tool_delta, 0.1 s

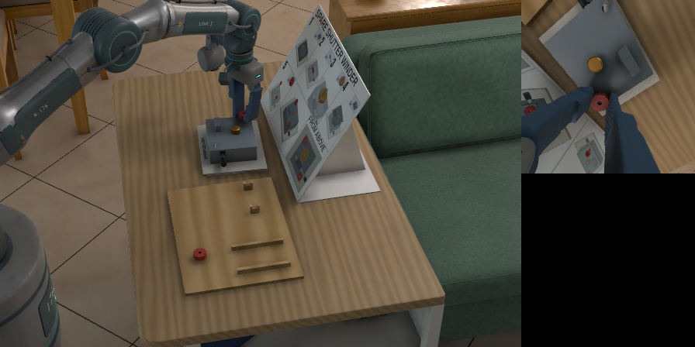R -68 1171 1750, -2 100 -1, -71 -1 70, 25. Base. Camera 1239, -1 61 79, 100 2 0

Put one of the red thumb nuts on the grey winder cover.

R492498501500499561475 B500500500
